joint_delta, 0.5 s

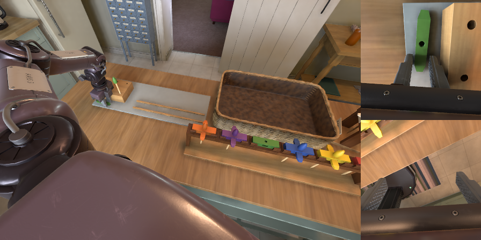R joints 140 50 -140 93 -80 28 122, 495 -363 1176, 0 0 -100, 0 -100 0, 110. L joints 84 79 -122 56 -57 10 -1, 341 707 903, -5 15 -99, 96 27 0, 25. Torso joints 838. Base. Head 36 54. Camera 114 45 1542, 47 35 -81, 59 -80 0

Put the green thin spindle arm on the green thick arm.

L501499500498498501499475 B500500500
